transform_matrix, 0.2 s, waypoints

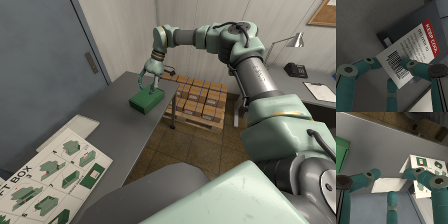R 591 -151 353, -9 41 -91, -51 76 40, 44, tips 0 -30 147, 26 15 147, -26 15 147. L 500 623 78, 32 29 -90, 66 61 43, 35, tips 0 25 147, 22 -12 147, -23 -13 147. Base. Camera 98 -31 733, 60 -28 -75, -42 -91 0
right matrix: -0.853 -0.514 -0.088 0.591 -0.501 0.760 0.414 -0.151 -0.146 0.397 -0.906 0.353; gripper: 0.044; thumb: 0.000 -0.030 0.147; index: 0.026 0.015 0.147; middle: -0.026 0.015 0.147
left matrix: -0.681 0.659 0.320 0.500 0.732 0.614 0.294 0.623 -0.003 0.435 -0.900 0.078; gripper: 0.035; thumb: 0.000 0.025 0.147; index: 0.022 -0.012 0.147; middle: -0.023 -0.013 0.147
base: 0.000 0.000 0.000

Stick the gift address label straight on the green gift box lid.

right matrix: -0.853 -0.514 -0.087 0.591 -0.501 0.760 0.414 -0.151 -0.146 0.397 -0.906 0.353
left matrix: -0.681 0.659 0.320 0.499 0.732 0.614 0.294 0.622 -0.002 0.434 -0.901 0.080; gripper: 0.026; thumb: 0.000 0.020 0.147; index: 0.017 -0.010 0.147; middle: -0.019 -0.011 0.147
